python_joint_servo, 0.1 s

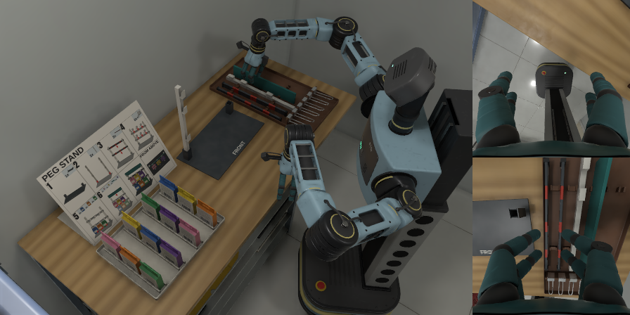R joints 124 68 -122 83 -81 85 -50, 516 -453 941, 13 -3 -99, -47 -88 -3, 30, tips 19 -23 131, 19 23 131, -19 23 131, -19 -23 131. L joints 117 41 -97 123 -69 85 -9, 366 86 974, 6 -5 -100, 2 -100 6, 112, tips 19 66 131, 19 -66 131, -19 -66 131, -19 66 131. Torso joints 600. Base. Camera 447 858 2015, 6 -63 -77, -99 -10 0
right.servo_j([2.171, 1.185, -2.132, 1.453, -1.421, 1.478, -0.865])
right.gripper.move(0.030)
right.move_thumb(0.019, -0.023, 0.131)
right.move_index(0.019, 0.023, 0.131)
right.move_middle(-0.019, 0.023, 0.131)
right.move_ring(-0.019, -0.023, 0.131)
left.servo_j([2.051, 0.713, -1.689, 2.138, -1.211, 1.483, -0.152])
left.gripper.move(0.112)
left.move_thumb(0.019, 0.066, 0.131)
left.move_index(0.019, -0.066, 0.131)
left.move_middle(-0.019, -0.066, 0.131)
left.move_ring(-0.019, 0.066, 0.131)
torso.move(0.600)
base.move(0.000, 0.000, 0.000)

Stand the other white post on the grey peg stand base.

right.servo_j([2.109, 1.261, -2.140, 1.300, -1.418, 1.532, -1.057])
right.move_middle(-0.019, 0.023, 0.130)
right.move_ring(-0.019, -0.024, 0.131)
left.servo_j([2.049, 0.712, -1.690, 2.139, -1.213, 1.482, -0.151])
